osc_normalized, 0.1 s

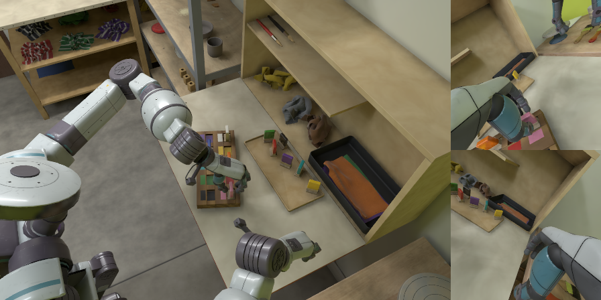R 714 -361 148, 0 0 -100, 100 0 0, 74, tips 21 10 153, 30 105 154, 5 106 155. L 694 -51 75, 5 -2 -100, -93 36 -5, 23, tips 21 -37 153, 30 -80 155, 6 -80 155. Base. Camera 418 -595 1088, 26 55 -80, 90 -43 0

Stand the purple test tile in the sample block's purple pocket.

[0.000, 0.000, 0.000, 0.000, 0.000, 0.000, -0.25, 0.000, 0.000, 0.000, 0.000, 0.000, 0.000, 0.000, 0.000, 0.000, 0.000, 0.000, 0.038, 0.000, 0.000, 0.000, 0.61, 0.000, 0.000, 0.000, 0.000, 0.000, 0.000, 0.000, 0.000, 0.000, 0.000, 0.000, 0.000]
